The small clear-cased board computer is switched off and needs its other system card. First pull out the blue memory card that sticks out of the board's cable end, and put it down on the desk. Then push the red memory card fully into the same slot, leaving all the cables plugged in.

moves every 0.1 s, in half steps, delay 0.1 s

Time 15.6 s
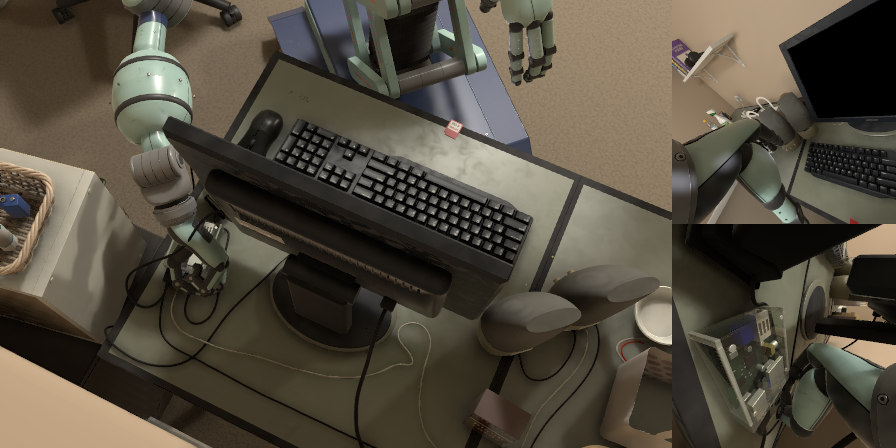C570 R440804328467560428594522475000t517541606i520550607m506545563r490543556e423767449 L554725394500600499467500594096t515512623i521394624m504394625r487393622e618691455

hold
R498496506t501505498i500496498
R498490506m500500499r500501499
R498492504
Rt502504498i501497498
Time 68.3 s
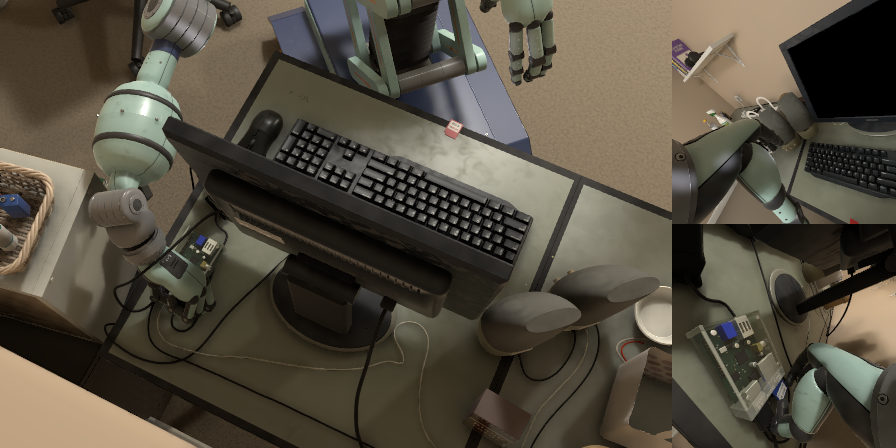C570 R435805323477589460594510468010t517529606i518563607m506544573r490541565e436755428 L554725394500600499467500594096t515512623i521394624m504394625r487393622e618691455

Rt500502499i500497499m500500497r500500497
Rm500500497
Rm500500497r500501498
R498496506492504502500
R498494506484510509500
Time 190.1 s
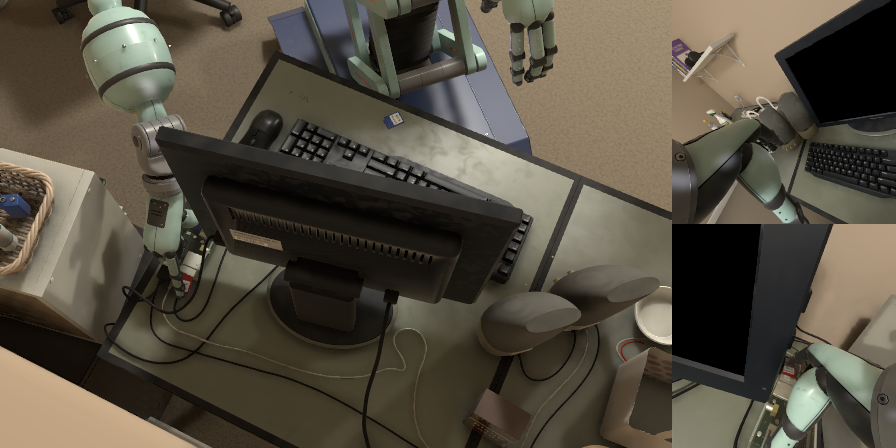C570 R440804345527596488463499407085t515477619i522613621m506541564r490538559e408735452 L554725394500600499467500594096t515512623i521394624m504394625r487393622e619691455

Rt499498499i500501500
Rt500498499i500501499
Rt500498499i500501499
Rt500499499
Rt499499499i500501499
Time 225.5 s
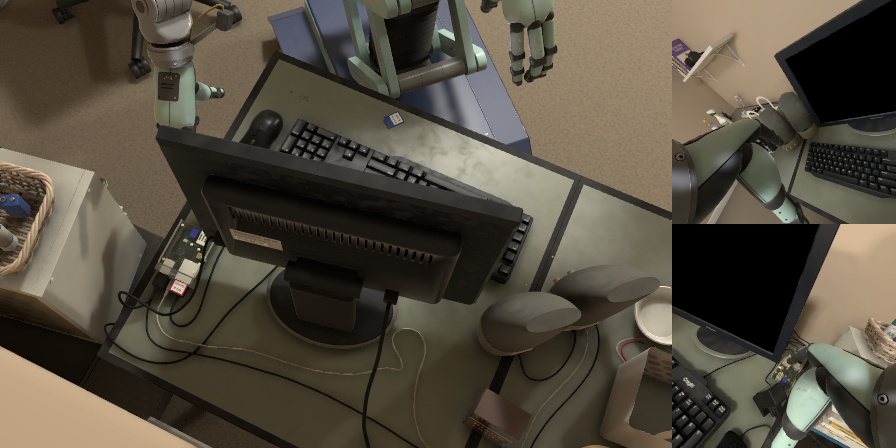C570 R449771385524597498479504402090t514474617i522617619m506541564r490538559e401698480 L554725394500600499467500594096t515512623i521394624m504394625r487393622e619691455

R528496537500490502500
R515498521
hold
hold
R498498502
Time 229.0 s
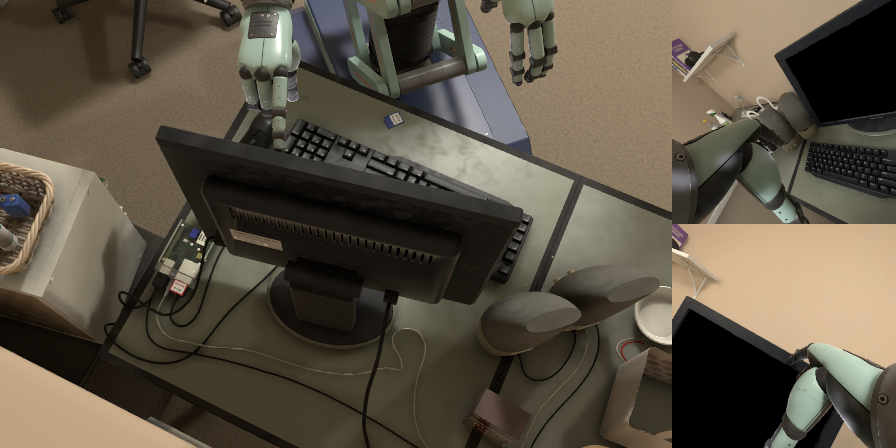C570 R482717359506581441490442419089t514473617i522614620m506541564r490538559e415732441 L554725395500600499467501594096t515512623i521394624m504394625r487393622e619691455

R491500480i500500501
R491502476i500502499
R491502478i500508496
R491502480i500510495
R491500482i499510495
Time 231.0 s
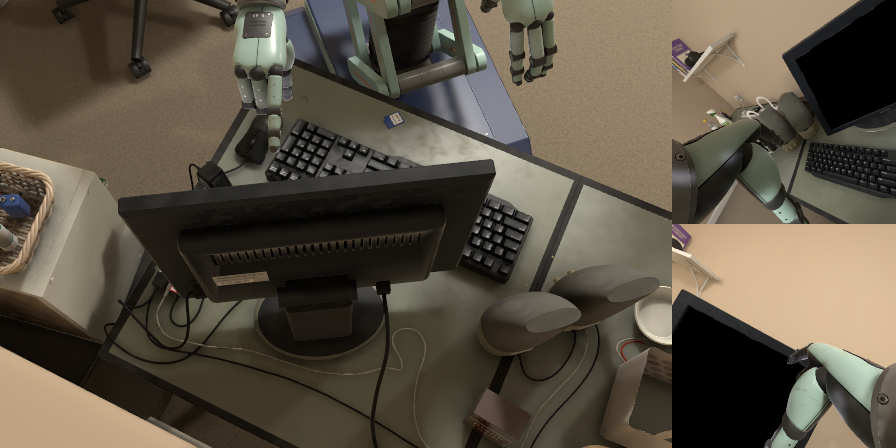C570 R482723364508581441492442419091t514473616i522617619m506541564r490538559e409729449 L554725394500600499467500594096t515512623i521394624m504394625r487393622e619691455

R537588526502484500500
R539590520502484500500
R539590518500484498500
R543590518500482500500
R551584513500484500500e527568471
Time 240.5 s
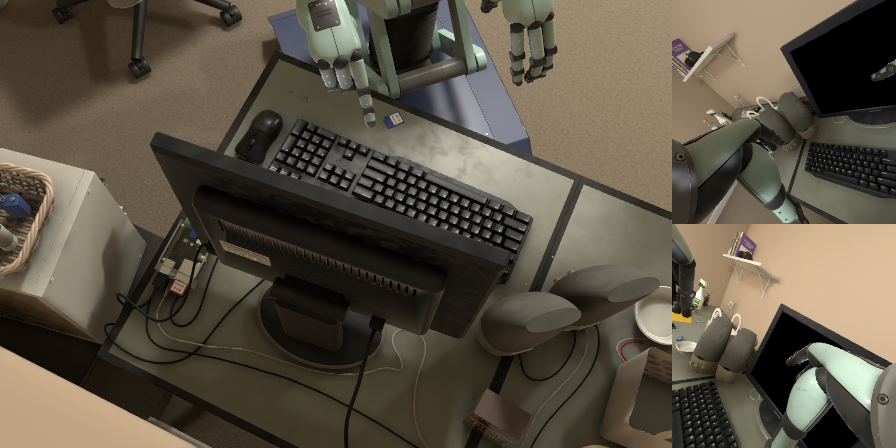C570 R504733380520593469518465408090t514473616i522615620m506541564r490538559e418736437 L554725394500600499467500594096t515512623i521394624m504394625r487393622e619692455

done
